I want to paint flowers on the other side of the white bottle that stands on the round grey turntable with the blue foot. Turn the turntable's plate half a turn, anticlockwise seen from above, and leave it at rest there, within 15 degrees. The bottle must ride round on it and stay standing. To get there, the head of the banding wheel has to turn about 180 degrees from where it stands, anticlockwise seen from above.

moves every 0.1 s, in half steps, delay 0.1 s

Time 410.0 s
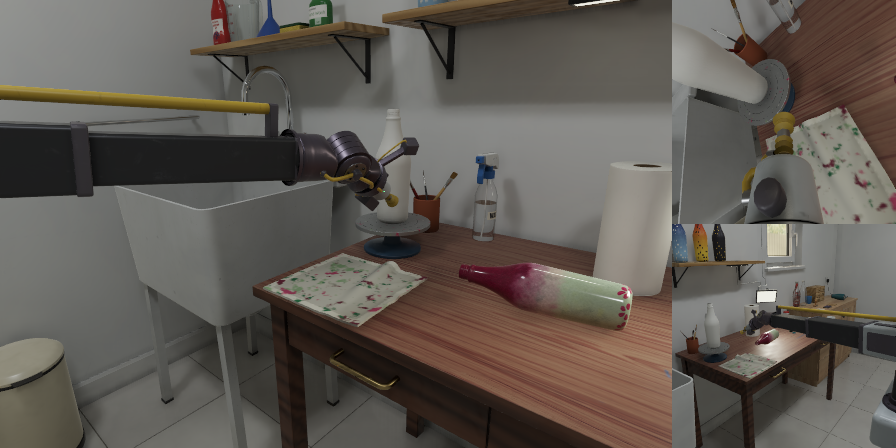C517 R527552452548556568559537428040e483523406

done
